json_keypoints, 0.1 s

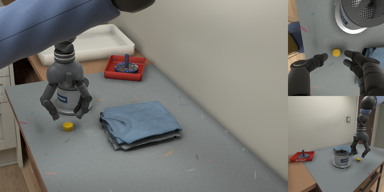R 546 -236 64, 0 0 -100, 90 -43 0, 47, tips 0 -35 176, 15 34 178, -15 34 178. Camera -199 -1181 776, 67 57 -48, 67 -74 5
{"arm": {"points": [545.8, -235.3, 183.7, 515.7, -221.1, 63.6, 576.3, -250.0, 63.8], "thumb": [0.0, -35.4, 176.4], "index": [15.2, 34.3, 178.3], "middle": [-15.2, 34.3, 177.9]}}

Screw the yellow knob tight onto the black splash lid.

{"arm": {"points": [545.7, -235.7, 168.5, 514.3, -222.5, 48.6, 576.1, -249.4, 48.4], "thumb": [0.0, -35.3, 176.3], "index": [15.2, 34.9, 178.2], "middle": [-15.2, 34.8, 177.8]}}
